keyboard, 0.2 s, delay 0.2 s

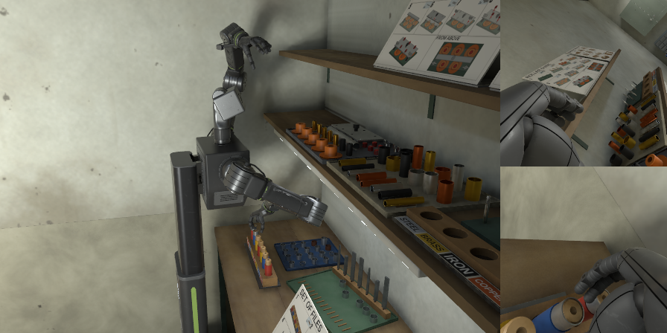R 12 891 1749, -3 100 1, -73 -3 68, 41, tips 13 12 104, 20 66 105, 6 65 105, -8 35 50, -18 35 45. L 27 115 1537, 42 80 -44, -37 59 72, 81, tips 13 10 103, 18 -89 104, 3 -90 105, -11 -90 102, -24 -88 86. Base. Camera 1816, -1 32 95, 100 2 0

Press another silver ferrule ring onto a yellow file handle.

R> d34 f1 s35 i2 e7 j3 z4 ring 0 0 1 little 0 1 0 L> d1 s2
